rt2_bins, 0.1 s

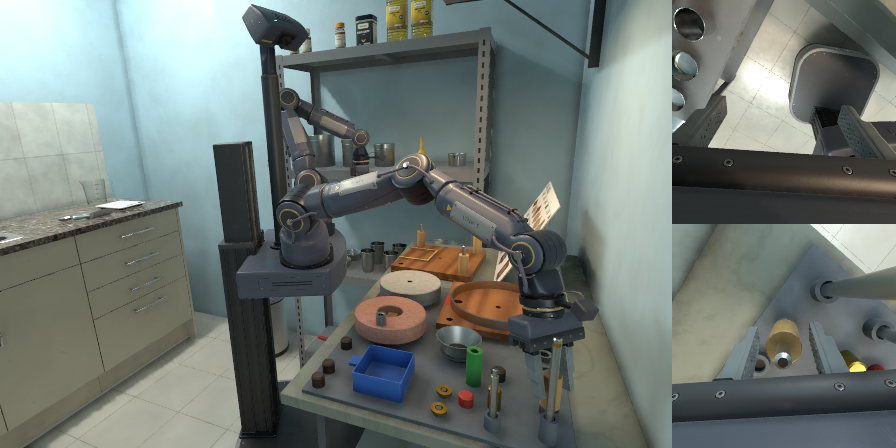R 509 -679 65, 8 -24 -97, -95 -31 0, 48. L 252 334 213, 0 0 -100, 7 -100 0, 110. Base. Camera 180 -1244 503, -2 97 -25, 100 1 -5

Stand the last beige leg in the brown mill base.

0 128 128 128 128 128 128 144 128 128 128 128 128 128 0 128 128 128
